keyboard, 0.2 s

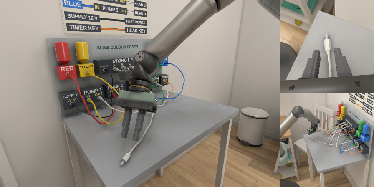R -37 226 363, -23 84 -49, -91 0 42, 25. Camera 287, -1 28 96, 100 4 0

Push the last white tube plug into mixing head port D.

> a1 f7 s1 q1
